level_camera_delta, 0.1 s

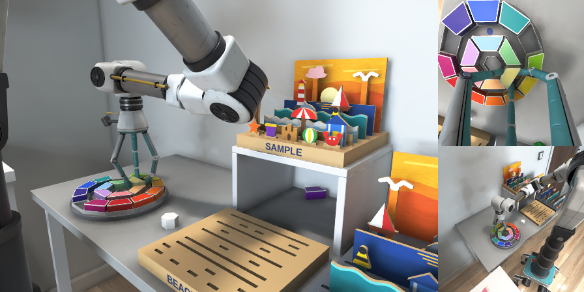R -234 305 840, 0 100 0, 70 0 72, 34, tips 0 -25 199, 19 12 199, -19 12 199. Base. Camera 346, 0 24 97, 100 2 0

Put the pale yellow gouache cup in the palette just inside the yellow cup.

R500508500500500500485t500508498i497494499m503494498 B500500500
